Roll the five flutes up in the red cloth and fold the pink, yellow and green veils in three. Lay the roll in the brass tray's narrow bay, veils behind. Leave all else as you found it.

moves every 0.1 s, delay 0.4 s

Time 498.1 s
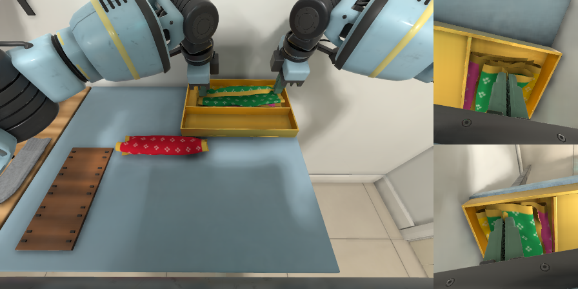C555 R543579358500597525499525403002e597531288 L490581355500597525500475597002e428534297 E500554

R500507496488500500500 L499506494488500501500
R500504498492500500500 L500504496493500500500
R500501499497500500500
hold
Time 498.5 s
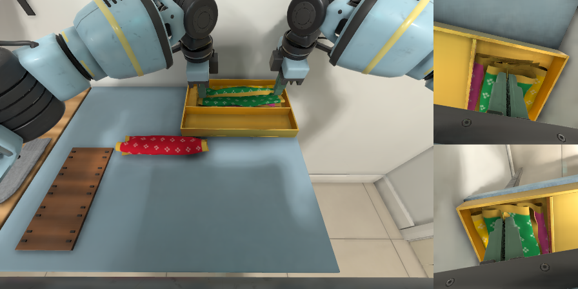C555 R543580356500599512500512401002e593531290 L490583353500599511501489599002e432535297 E500554

hold
R501501500 L499500500
R501501499 L499500499
R501500498 L500500498
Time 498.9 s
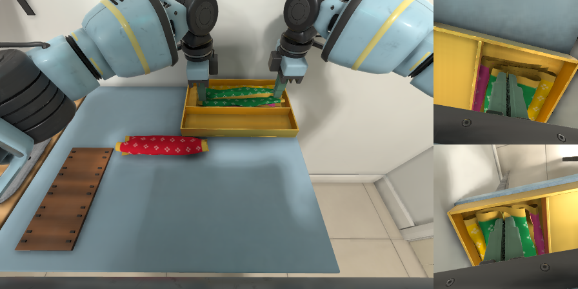C555 R543581356500600505499505400002e590532291 L490584352500600505501495600002e434535297 E500554

R501500498500500500513 L500500498499499500512
R500500497 L499500498
R500500497 L499500497
R500500498 L500500497
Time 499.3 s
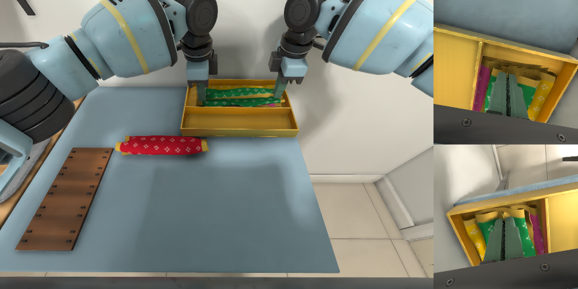C555 R543582355500600505499505400002e591532291 L490584352500600506501494600002e433535297 E500554

R500500499500500500507 L500500498500500500508
R500499499 L500499499
R500497499 L500497500
R500492500 L500492500
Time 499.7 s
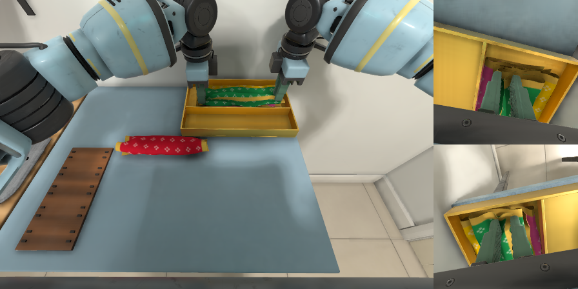C555 R543582354500600505499505400015e592532290 L490584351500600505501495600014e433536297 E500554

R500488500 L500488500
R500486500 L500486500
R500487500 L500488500
R500493500 L500493499
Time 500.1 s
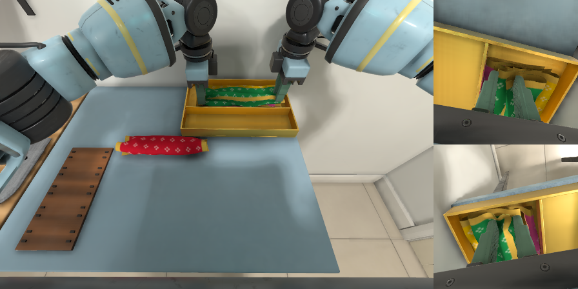C555 R544580354500600505499505400022e592531290 L489582351500600505500495600022e432535297 E500554

hold
hold
L500500501
hold
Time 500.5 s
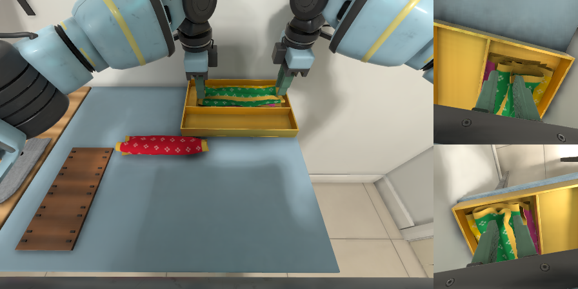C555 R544575354500600505499505400022e592529290 L489577351500600505500495600022e432533297 E500554

R500500501
R499500505498500500500 L503501503498500501500
R499500508496501500500 L505502506497501501500
R499502507 L505503506497501500500
R500503505498500500500 L502504504498500500500
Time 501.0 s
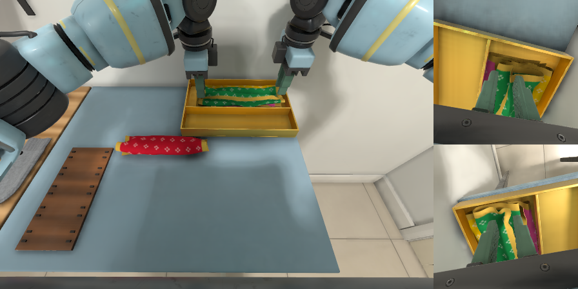C555 R544575354500600505499505400022e592529290 L489577351500600505500495600022e433532297 E500554

R500506502 L501506501
R500509501 L501508500
R500510501 L501508501
R500509500 L500507501
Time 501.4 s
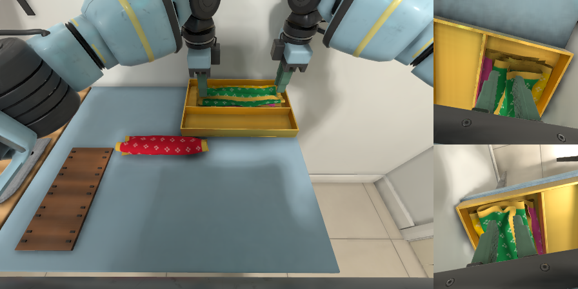C555 R543576356500600501499501400022e587529292 L491578352499600501501499600022e438532297 E500554

L500504500
R500502500
hold
R500500500
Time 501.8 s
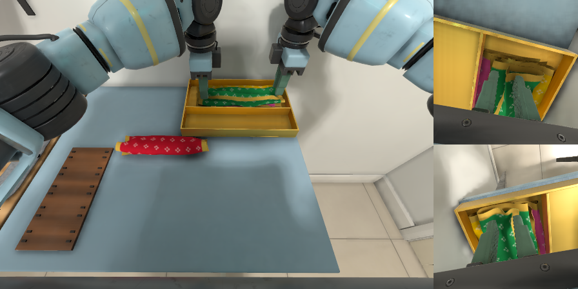C555 R543579357500600500499500400022e586531292 L491581353499600500501500600022e439533297 E500554

R500500500e500496500
R500502500 L500501500
R500504500 L500502500499500499500
R500506499
